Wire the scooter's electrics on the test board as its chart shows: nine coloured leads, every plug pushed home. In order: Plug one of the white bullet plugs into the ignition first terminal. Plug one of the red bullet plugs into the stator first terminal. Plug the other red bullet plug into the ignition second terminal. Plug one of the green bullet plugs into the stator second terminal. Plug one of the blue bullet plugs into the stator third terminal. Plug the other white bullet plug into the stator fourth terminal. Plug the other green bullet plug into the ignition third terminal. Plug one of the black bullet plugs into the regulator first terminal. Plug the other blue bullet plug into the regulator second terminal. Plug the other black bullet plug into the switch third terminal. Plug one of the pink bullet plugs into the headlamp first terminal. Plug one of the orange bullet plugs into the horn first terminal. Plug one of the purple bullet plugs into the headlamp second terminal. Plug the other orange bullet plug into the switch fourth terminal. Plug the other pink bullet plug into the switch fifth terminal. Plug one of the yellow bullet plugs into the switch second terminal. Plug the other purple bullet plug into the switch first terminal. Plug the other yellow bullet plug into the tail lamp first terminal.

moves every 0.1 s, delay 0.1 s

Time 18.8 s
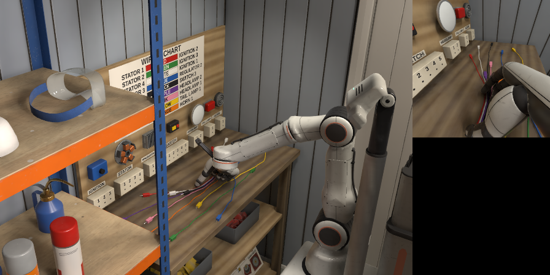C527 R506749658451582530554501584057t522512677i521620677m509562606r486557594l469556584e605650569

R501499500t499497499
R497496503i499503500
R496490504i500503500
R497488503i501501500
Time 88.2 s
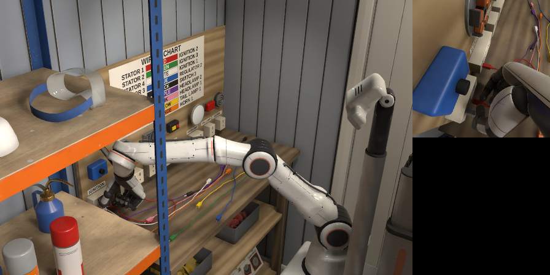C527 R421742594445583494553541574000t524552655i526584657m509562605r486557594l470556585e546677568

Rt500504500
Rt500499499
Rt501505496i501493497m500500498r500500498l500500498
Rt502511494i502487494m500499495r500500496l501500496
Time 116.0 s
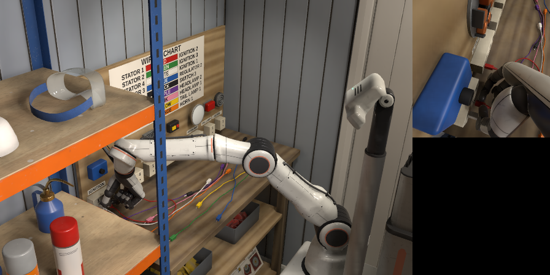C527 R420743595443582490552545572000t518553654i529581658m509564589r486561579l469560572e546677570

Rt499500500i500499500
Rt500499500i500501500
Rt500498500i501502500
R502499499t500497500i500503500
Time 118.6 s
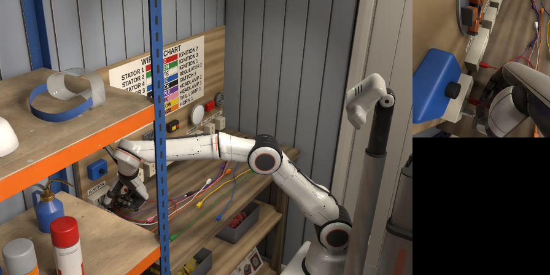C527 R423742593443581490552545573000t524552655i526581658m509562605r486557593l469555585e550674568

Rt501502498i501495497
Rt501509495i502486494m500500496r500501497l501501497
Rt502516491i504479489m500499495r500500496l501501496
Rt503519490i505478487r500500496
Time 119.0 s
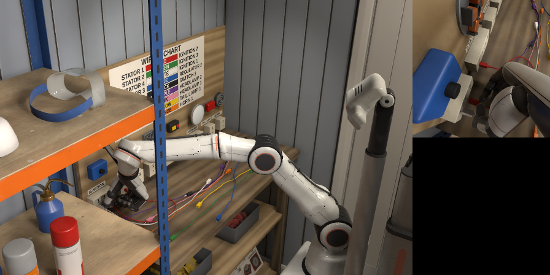C527 R423742593443581490552545573000t525553654i526580657m509562604r486557593l470556584e550674568

Ri505478486m500500495r500500496l501501496
Rm500500495r500500496
Ri505477485r500500496l501501497
Rm500500496r500501496l500501497
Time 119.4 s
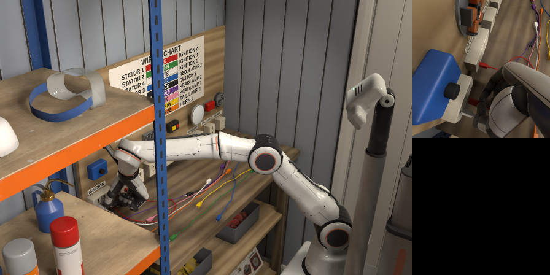C527 R424742593443581490552545572000t524555653i526580658m509561598r486557587l470557579e550674568

R499499500m500500496r500501496l500501497
R497499502
R496499503t503517492m500501496r499501497l500501497
R495498504
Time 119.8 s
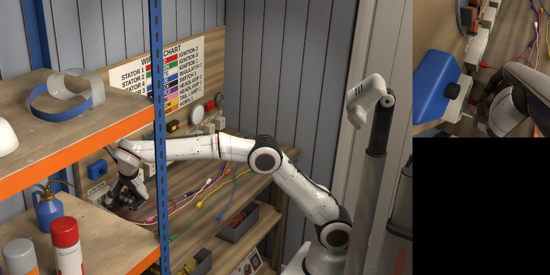C527 R423742593443582490552545572000t524555653i526580658m510561593r486558583l470558575e550674568

R493498506
R492498507t504518491m500502498r500502498l500501499
R492498506
R493499505
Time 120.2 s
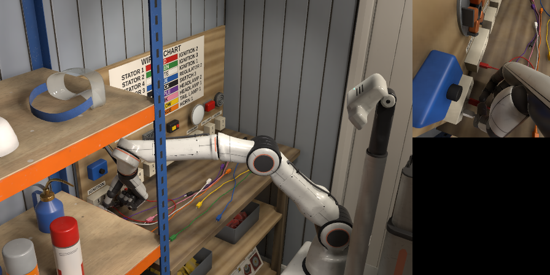C527 R423742593443582490553545572000t523556652i526580658m510563590r486559581l469559573e549675569

R495499503
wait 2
R496499502
R498499500
R499499499
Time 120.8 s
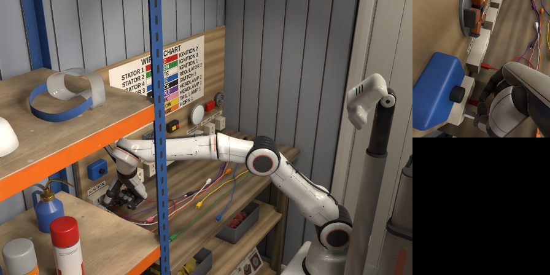C527 R422742594443582490553545572000t523556652i525580658m510564589r486560580l469560573e548675569

R500499498t503513494i504482489r499501499
R500499498t501504498i501494497r500501500
Rt499499500i499500500r500499500
Rt498498500i498501500r500499500
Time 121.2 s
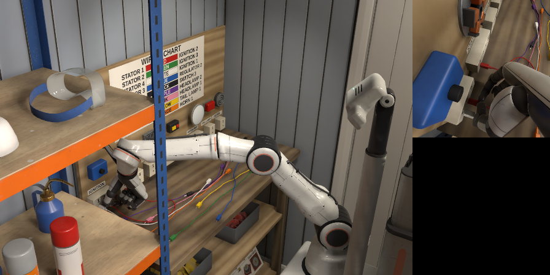C527 R423742594443582490552545572000t525556652i528581659m510564589r486561579l469560573e549675569

Rt499497500i499502500
Rt500497500i500503500
Rt500494500i499507499m500499503r500500502l500499502
Rt501493501i499508499m500499508r500499502l499500504
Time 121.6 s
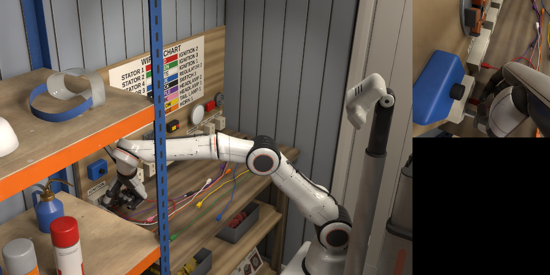C527 R422742593443581490552545573000t523554652i525583658m510564589r486559580l469560573e549675569

Rt501494502i499506499m500499508r500498508l500498505
Ri500501499m499500509l502497508
Ri500498499m499500508l502496505
Rm499499507r500500503l501499503
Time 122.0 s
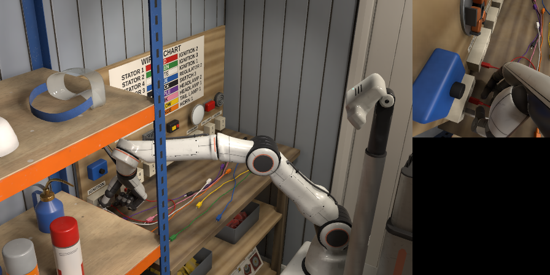C527 R422742593443581490552545573009t524547654i525590657m509563597r486557587l469558578e549675569

Rm500499505r500500503l500500503
hold
Rr500500503
Ri500499500r500500503l501499501
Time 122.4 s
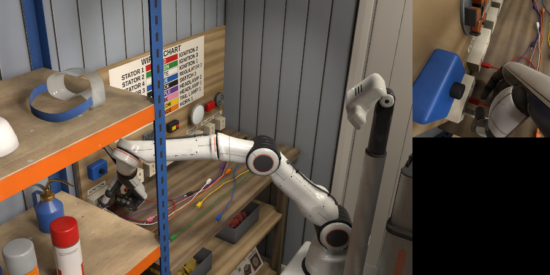C527 R422742593443581490552545573008t524546654i525589657m509561605r486557591l469556583e549675569

Rl501499501
R501499500
R501500500
Rt500499500
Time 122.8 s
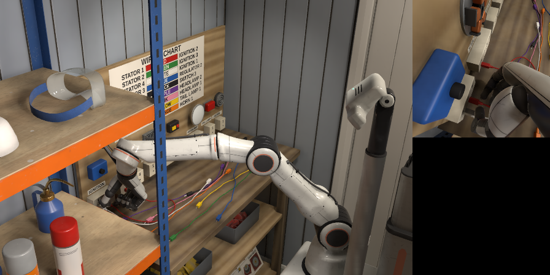C527 R422742593443581490552545573007t524546654i525589657m509561605r486557593l470555585e549675569

hold
hold
R511492497t500502500i500498500
R522485494500499500500t501503499i501496499m500501500r500500499l500500499
R530479492502491499500t500502500i500498500m500501501r500500501l500501500
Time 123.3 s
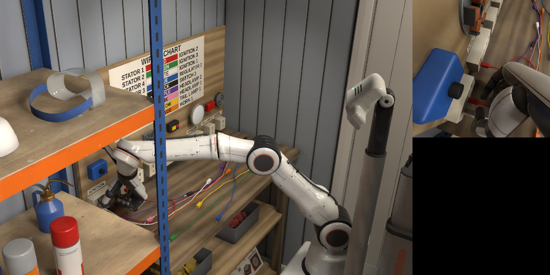C527 R423742593443581490552545573008t524546654i525588657m509561605r486557593l470555585e550673568

R534480492504483497500t501503499i501496498m500500499r500500499l500500499
R534483491505478496500t500500501i499500500m500500501r500500501l500500501
R534486491506476496500
R533489491506475497500i500501501
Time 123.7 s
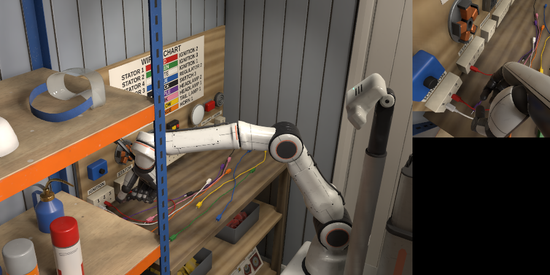C527 R437734589448583482535540585003t525549654i525585656m509562604r486557593l470555584e567661567

R532491491507474498500
R530495492507475498500
R529497492507475499500
R528499492506475500500
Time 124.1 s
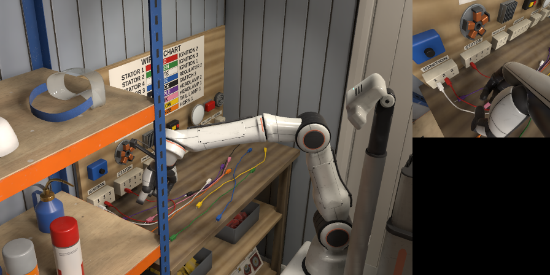C527 R451731584459587473500530596005t525548655i525586657m509562606r486557594l469555585e585654567

R528501492506475501500
R528503492506475502500
R528505492506474503500
R527507492506474504500
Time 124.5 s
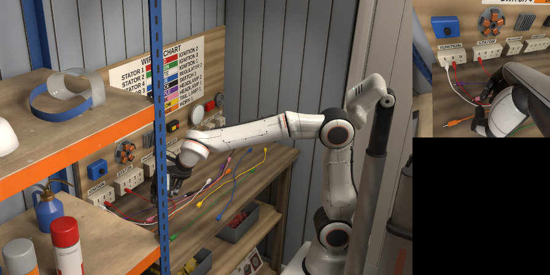C527 R464732580470590468463520591005t525548655i526586657m509562606r486557594l470555585e602650567

R525509492505475504500
R522510491503477504500
R520511492503478505500
R517512493502481505500
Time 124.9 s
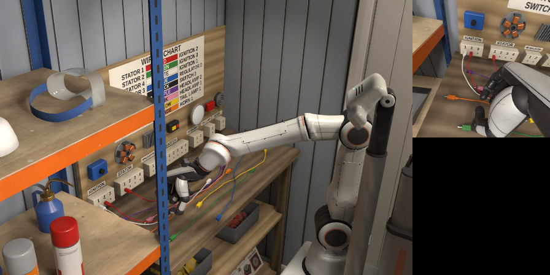C527 R475736576477591465430509571005t525548655i526586657m509562606r486557594l470555585e616650565

R515513493501483504500
R511513494501486503500
R507512495500488503500
R505513494499492502500
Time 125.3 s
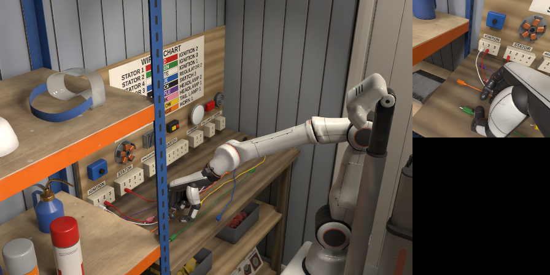C527 R481742573481591464413502550005t525548655i526586657m509562606r486557594l470555585e621651564

R503516494499497501500
R501511496
R501505498500500500500
hold
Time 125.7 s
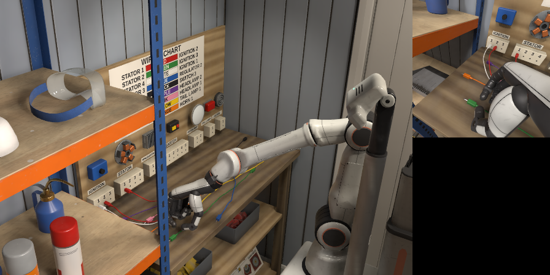C527 R483748571482591462410500543005t525548655i526586657m509562606r486557594l470555585e619650564

hold
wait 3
R500500500
hold
hold
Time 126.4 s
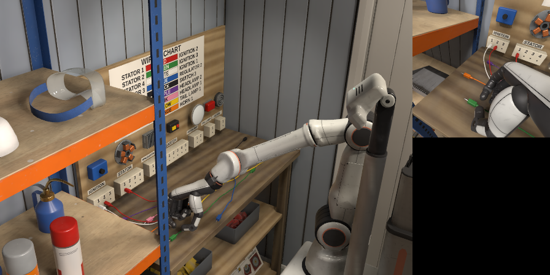C527 R483748571482591462410500543005t525548655i526586657m509562606r486557594l470555585e619650564

hold
R500499500
R498499498
R497500497500499500500
R496501497
R496501497
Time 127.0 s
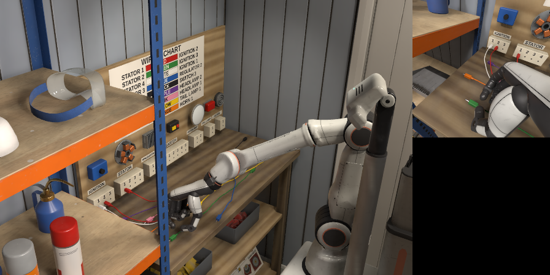C527 R482748570482591462410500543005t525548655i526586657m509562606r486557594l470555585e618650564

R497501496
R497501497499499501500
R497502498
R498503498
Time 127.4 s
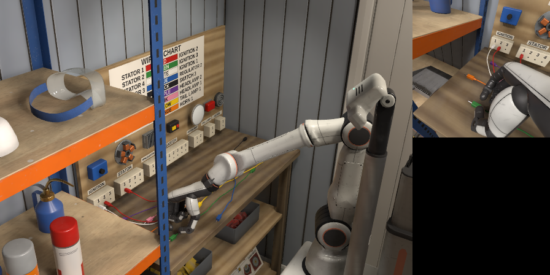C527 R480749568482591461409500542005t525548655i526586657m509562606r486557594l470555585e616650565

R499504498500500500500
R499505498
R499505499
R500504500
